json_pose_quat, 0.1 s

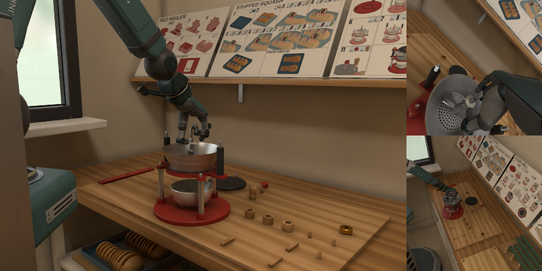R 415 -302 195, 0 -2 -100, 75 -66 2, 26, tips 16 18 107, 16 76 109, 6 43 72. Base. Camera -472 -365 382, 98 4 -18, 4 -100 0
{"arm": {"position": [0.415, -0.302, 0.195], "rotation": [0.010, 0.911, 0.413, -0.002], "gripper": 0.026, "thumb": [0.016, 0.018, 0.107], "index": [0.016, 0.076, 0.109], "middle": [0.006, 0.043, 0.072]}, "base": [0.000, 0.000, 0.000]}

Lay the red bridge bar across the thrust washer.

{"arm": {"position": [0.420, -0.294, 0.210], "rotation": [0.008, 0.907, 0.421, -0.002], "gripper": 0.047, "thumb": [0.017, 0.004, 0.123], "index": [0.015, 0.092, 0.125], "middle": [0.006, 0.043, 0.073]}}
